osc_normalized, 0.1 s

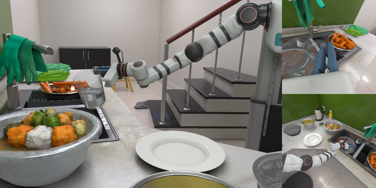R 324 -767 188, 11 -99 -9, -88 -14 45, 10. Camera 1242 -71 375, -86 -44 -25, -46 89 3

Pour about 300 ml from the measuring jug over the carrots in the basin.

[0.015, 0.004, 0.027, -0.011, 0.080, -0.039, 1.00]
